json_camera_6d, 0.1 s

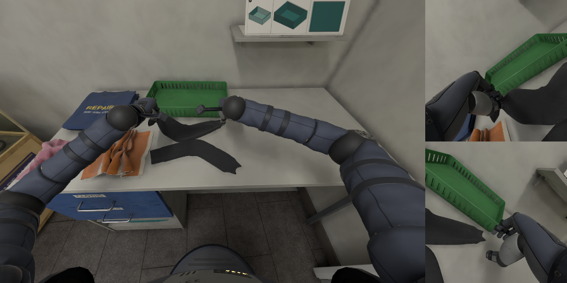R 44 -107 663, -1 43 90, -4 -90 43, 38, tips 15 19 125, 22 72 128, 4 71 126, -13 72 122, -29 75 111. L -231 -104 633, 0 30 95, 0 95 -30, 0, tips 14 -36 126, 22 -51 126, 3 -51 126, -12 -47 121, -27 -49 109. Base. Head 0 49. Camera 923, 0 -66 -75
{"right": {"position": [0.044, -0.107, 0.663], "rotation": [-0.999, 0.030, -0.022, -0.037, -0.903, 0.429], "gripper": 0.038, "thumb": [0.015, 0.019, 0.125], "index": [0.022, 0.072, 0.128], "middle": [0.004, 0.071, 0.126], "ring": [-0.013, 0.072, 0.122], "little": [-0.029, 0.075, 0.111]}, "left": {"position": [-0.231, -0.104, 0.633], "rotation": [1.000, -0.002, -0.001, 0.002, 0.953, -0.302], "gripper": 0.000, "thumb": [0.014, -0.036, 0.126], "index": [0.022, -0.051, 0.126], "middle": [0.003, -0.051, 0.126], "ring": [-0.012, -0.047, 0.121], "little": [-0.027, -0.049, 0.109]}, "base": [0.000, 0.000, 0.000], "head": [0.001, 0.851]}

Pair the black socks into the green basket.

{"right": {"position": [0.024, -0.106, 0.688], "rotation": [-0.998, 0.054, -0.037, -0.065, -0.858, 0.510], "gripper": 0.052, "thumb": [0.015, 0.013, 0.124], "index": [0.021, 0.080, 0.126], "middle": [0.004, 0.080, 0.125], "ring": [-0.013, 0.080, 0.122], "little": [-0.027, 0.082, 0.110]}, "left": {"position": [-0.230, -0.104, 0.633], "rotation": [1.000, -0.002, -0.001, 0.001, 0.953, -0.302], "gripper": 0.000, "thumb": [0.016, -0.060, 0.117], "index": [0.020, -0.038, 0.121], "middle": [0.004, -0.044, 0.123], "ring": [-0.012, -0.047, 0.121], "little": [-0.028, -0.049, 0.109]}, "base": [0.000, 0.000, 0.000], "head": [0.001, 0.851]}
